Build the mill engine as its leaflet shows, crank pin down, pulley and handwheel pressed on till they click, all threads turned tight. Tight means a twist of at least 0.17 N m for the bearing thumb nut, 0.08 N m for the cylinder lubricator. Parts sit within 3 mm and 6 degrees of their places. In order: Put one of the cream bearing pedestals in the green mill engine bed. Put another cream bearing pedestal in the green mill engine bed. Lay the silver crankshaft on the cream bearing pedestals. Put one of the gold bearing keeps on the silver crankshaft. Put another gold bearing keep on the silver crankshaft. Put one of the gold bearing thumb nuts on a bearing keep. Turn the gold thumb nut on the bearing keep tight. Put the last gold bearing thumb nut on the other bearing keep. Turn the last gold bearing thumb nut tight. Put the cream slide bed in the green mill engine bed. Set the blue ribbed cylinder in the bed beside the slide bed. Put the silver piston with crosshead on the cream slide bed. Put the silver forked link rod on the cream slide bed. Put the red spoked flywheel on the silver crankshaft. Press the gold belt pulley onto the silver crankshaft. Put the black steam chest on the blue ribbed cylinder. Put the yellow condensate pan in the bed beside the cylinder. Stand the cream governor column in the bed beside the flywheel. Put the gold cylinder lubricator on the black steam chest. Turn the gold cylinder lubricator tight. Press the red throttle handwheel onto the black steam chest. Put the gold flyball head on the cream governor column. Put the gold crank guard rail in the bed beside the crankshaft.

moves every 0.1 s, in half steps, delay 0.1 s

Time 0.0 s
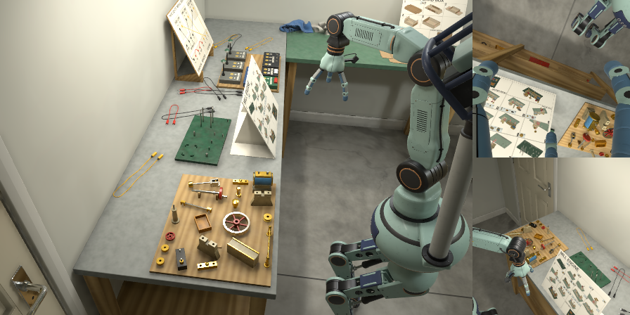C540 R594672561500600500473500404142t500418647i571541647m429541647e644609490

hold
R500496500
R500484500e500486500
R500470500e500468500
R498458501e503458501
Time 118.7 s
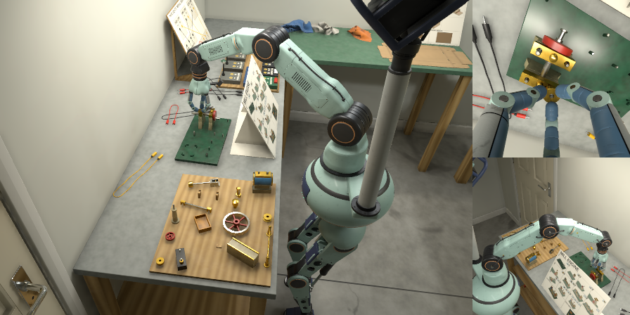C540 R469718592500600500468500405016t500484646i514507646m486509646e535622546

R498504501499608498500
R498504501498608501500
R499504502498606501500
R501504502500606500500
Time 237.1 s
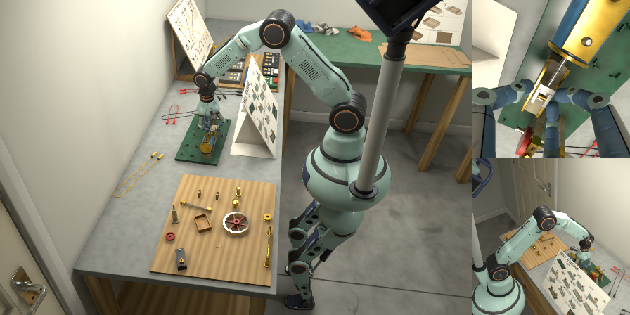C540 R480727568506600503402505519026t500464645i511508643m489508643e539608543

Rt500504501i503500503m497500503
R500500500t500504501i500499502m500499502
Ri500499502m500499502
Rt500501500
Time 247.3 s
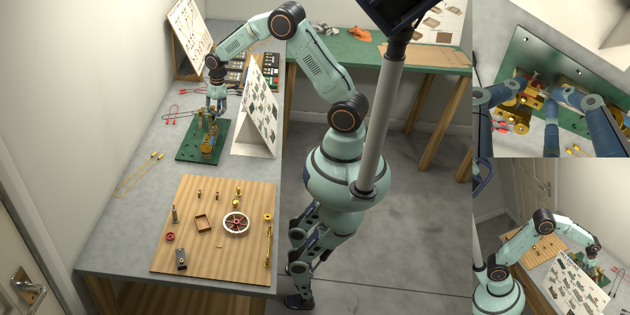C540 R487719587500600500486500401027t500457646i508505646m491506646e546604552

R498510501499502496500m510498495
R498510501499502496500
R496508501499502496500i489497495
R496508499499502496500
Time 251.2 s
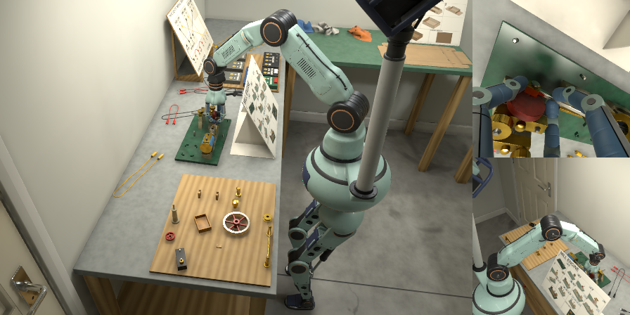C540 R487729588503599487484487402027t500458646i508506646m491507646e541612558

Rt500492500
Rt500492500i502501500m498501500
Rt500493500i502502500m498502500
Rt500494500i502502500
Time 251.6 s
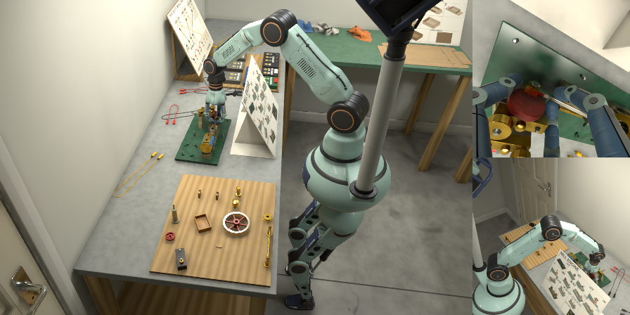C540 R487729588503599487484488402036t500449647i510507646m489508646e541612558

Ri502501500
Ri502500500m499500500
Rm499499500
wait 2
R500486500
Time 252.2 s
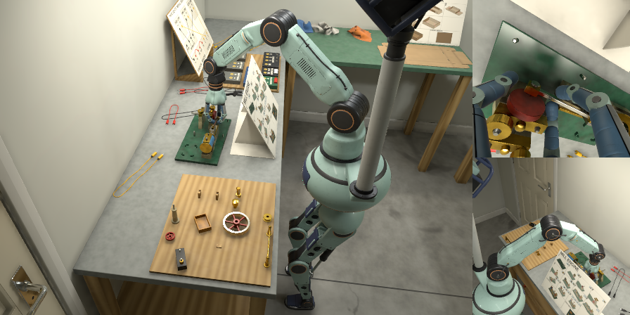C540 R487729588503599487484488402042t500444647i513508646m487508646e541612558

R500470500
R500456500
R502448499499500498500m500499501
R500448500
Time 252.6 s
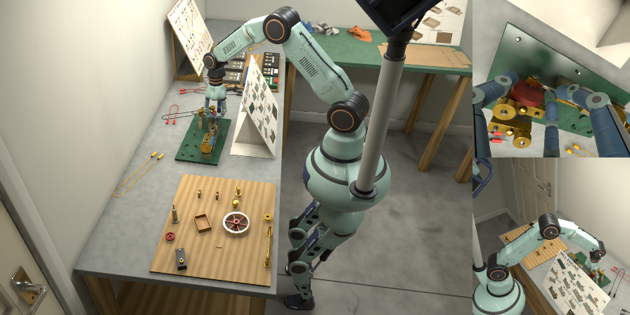C540 R487722588503599487484488402042t500444647i513508646m487508646e543609557

R500456500
R500474500
R500492500
hold
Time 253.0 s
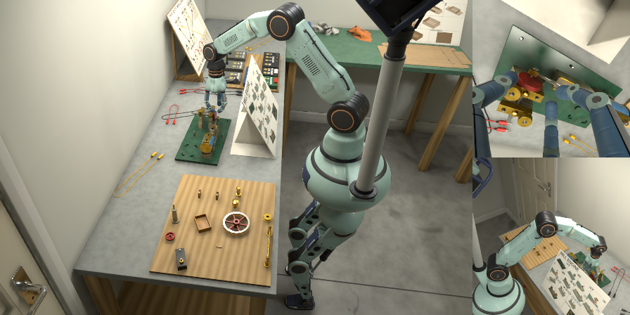C540 R487715588503599487484488402042t500444647i513508646m487508647e546606555

hold
Rt500494500i502501500m498501500
Ri504502501m497502501
Rt500494499i505503502m495503502
Rt500495500i505503502m495503502
Ri506503502m495503502
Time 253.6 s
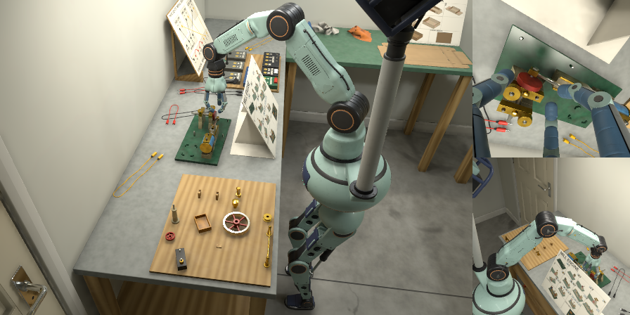C540 R487715588503599487484488402051t500438647i516510647m484509648e546606555

Ri506503502m495503502
Rt500497500i506503502m495503502
Rt500497500i506503502m495503502
Rt500497500i506503501m495503501
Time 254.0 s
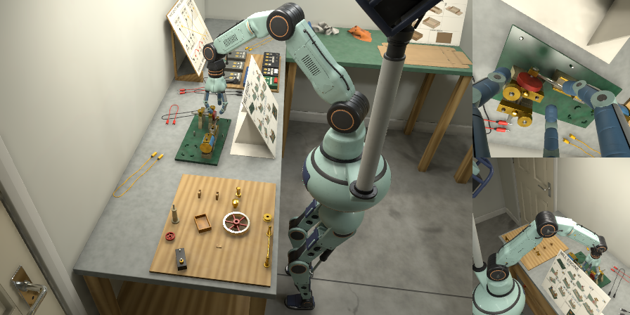C540 R487715588503599487484488402063t500434647i523513650m478513651e546606555

Rt500497500i506503501
Rt500497500i506503501m497502500
Rt500497500i506503501m497502500
R498496499t500497500i506504501m496502500
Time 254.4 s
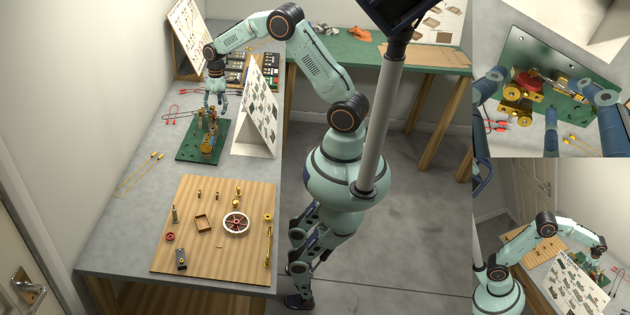C540 R487715588503599487484488402075t500430647i530517651m473516652e546606555

R490484492i506504501m496502500
R481468482i506504501m496502500
R473454468501498502500i506503500m496502500
R469442452i506503500m496502500
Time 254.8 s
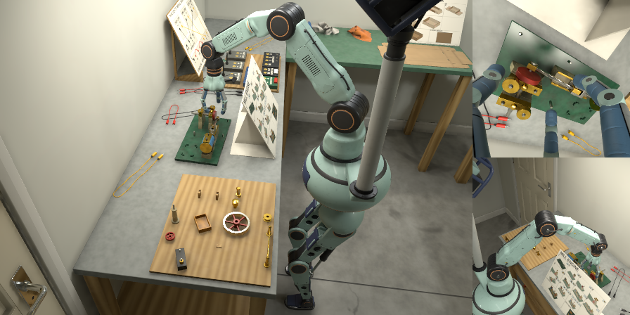C540 R484710585503599487484488402087t500427647i538522653m468518652e546604552

R471436429502496499500i506503500m496502500
R476436407502496499500i506504500m496502500
R488450391502496501500i506504500m496502500
R499462380501494502500i506504500m496502500
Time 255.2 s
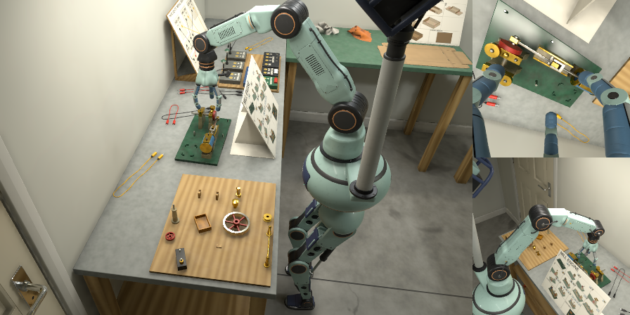C540 R478698571503599489486489402095t500427647i544525653m464520652e548599545

R513474377501494502500i506503500m497502500
R521486377502494501500i506503499m497502499
R527498375502494501500i506503499m497502499
R531508376502494499500i506504499m497502500
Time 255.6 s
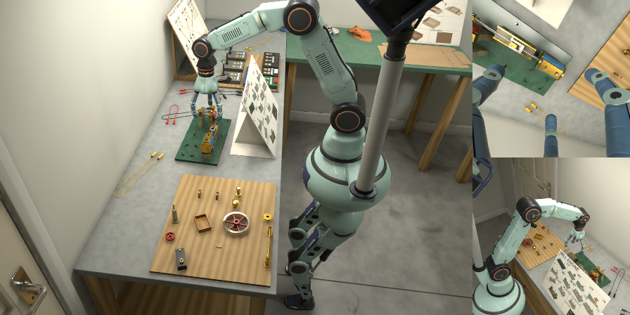C540 R480692544502600491491491401103t500427647i552530653m460523651e556591532

R536514377500494500500i506504499m496503500
R539518380500494500500i506504499m496503500
R541524382502492501500t500501500i506503498m497502499
R544530383502492501500i506503498m497502499
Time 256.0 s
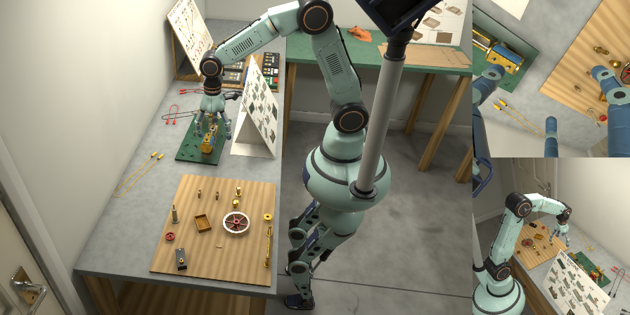C540 R488694517502600494495494400112t500427647i559534651m456525651e562587522

R544534385502494499500t500501500i506503498m497502499
R545538387502494499500t500501500i506503498m496502499
R545542389500494500500t500501500i506503498m496502499
R548546390500494500500t500501500i505504498m496502499
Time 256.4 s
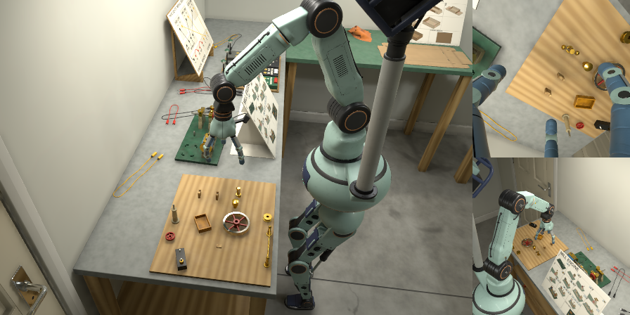C540 R498702492501600497501497400120t500428647i566538649m452528650e564586513

R548550392500494500500t500501500i505504497m496502499
R546554393501494502500t500502500i505503497m496503499
R544560399500496500500i506503497m496503499
R540562409500496500500i506503497m496502499
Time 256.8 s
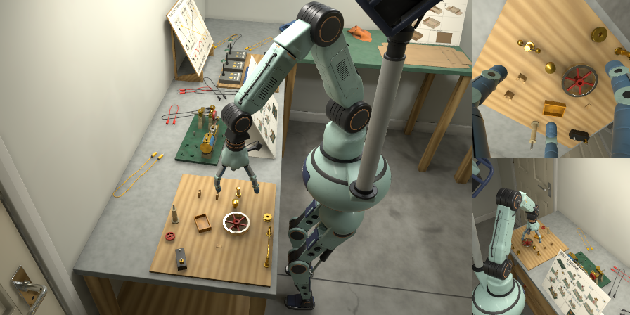C540 R509712468500600499505499400127t500430647i572542646m448530649e562589502

R531558421500496500500i505503497m496502499
R523552438500498500500i505503497m496502499
R514544459i505503497m496502499
R507534473i505503497
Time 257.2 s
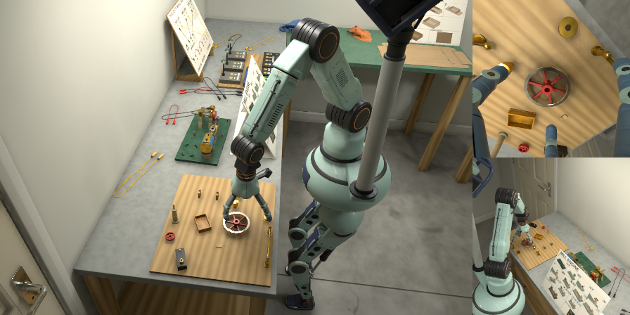C540 R516725451500600500507500400135t500431647i579546643m443533648e558596489

R505520486i505503496
Ri504502497
R500500500500498500500i504502497
Ri505503496
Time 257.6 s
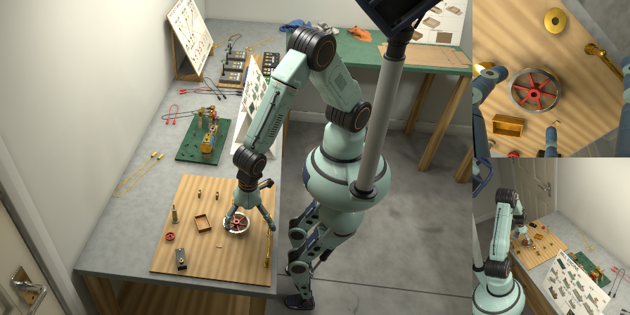C540 R518730447500600500507500400141t500431647i585549639m441534647e556598485

R500500500500500500500
Rt500500499i503502497
Ri503502497
Ri503502497
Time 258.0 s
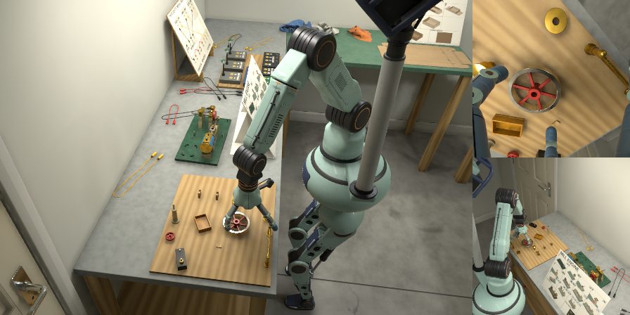C540 R518730447500600500508500400142t500431646i590552635m441534647e556598485

Rt500501500i504502497
Rt500502500i504502496
Ri502501498
Rt500502500i502501498
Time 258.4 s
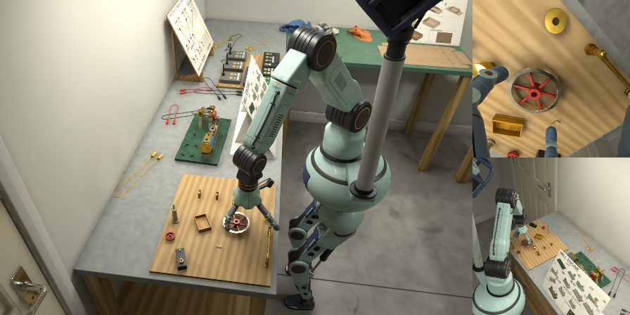C540 R518730447500600500508500400142t500432646i595555630m441534647e556598485

Rt500502500i502501498
Ri502501498
Ri502501498
hold
